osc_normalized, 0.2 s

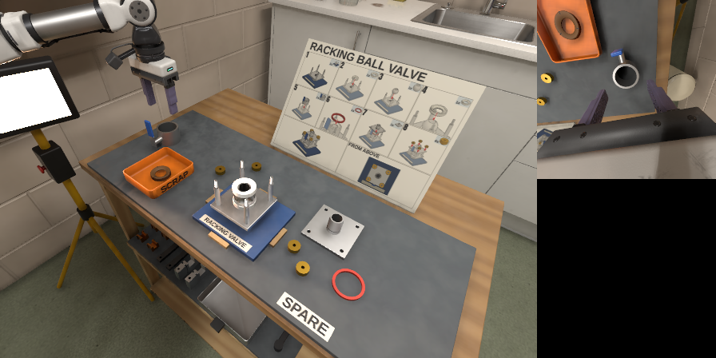R 723 84 124, 0 0 -100, 3 100 0, 69. Camera 263 -472 504, 65 33 -69, 49 -87 5

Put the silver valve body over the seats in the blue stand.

[-0.002, -0.004, -0.064, 0.000, 0.000, 0.000, -0.25]
